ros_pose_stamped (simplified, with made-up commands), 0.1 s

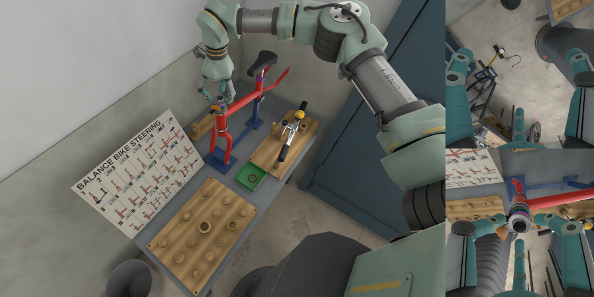R 589 -403 380, 0 0 -100, -64 -76 0, 49, tips 0 -33 146, 28 17 147, -28 16 147. L 409 349 594, 0 0 -100, 0 -100 0, 142, tips 0 82 147, 71 -41 147, -71 -41 147. Base. Camera 246 47 897, 34 -45 -82, -82 -57 -3
right_pose: {position: {x: 0.5894, y: -0.4031, z: 0.3798}, orientation: {x: -0.939, y: 0.343, z: -0.002, w: 0.002}}
right_gripper: {position: 0.0494}
right_thumb: {thumb_x: 0.0000, thumb_y: -0.0326, thumb_z: 0.1460}
right_index: {index_x: 0.0281, index_y: 0.0167, index_z: 0.1468}
right_middle: {middle_x: -0.0285, middle_y: 0.0162, middle_z: 0.1468}
left_pose: {position: {x: 0.4087, y: 0.3489, z: 0.5937}, orientation: {x: -1.000, y: 0.000, z: 0.001, w: 0.000}}
left_gripper: {position: 0.1421}
left_thumb: {thumb_x: 0.0000, thumb_y: 0.0820, thumb_z: 0.1466}
left_index: {index_x: 0.0711, index_y: -0.0410, index_z: 0.1465}
left_middle: {middle_x: -0.0711, middle_y: -0.0410, middle_z: 0.1465}
base: {forward: 0.0000, left: 0.0000, turn_left: 0.000}

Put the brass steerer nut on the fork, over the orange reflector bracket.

right_pose: {position: {x: 0.5829, y: -0.3961, z: 0.4125}, orientation: {x: -0.939, y: 0.343, z: -0.002, w: 0.002}}
right_gripper: {position: 0.0366}
right_thumb: {thumb_x: 0.0000, thumb_y: -0.0266, thumb_z: 0.1450}
right_index: {index_x: 0.0181, index_y: 0.0107, index_z: 0.1438}
right_middle: {middle_x: -0.0185, middle_y: 0.0102, middle_z: 0.1437}
left_pose: {position: {x: 0.4085, y: 0.3491, z: 0.5937}, orientation: {x: -1.000, y: 0.000, z: 0.001, w: 0.000}}
base: {forward: -0.0001, left: -0.0001, turn_left: 0.000}
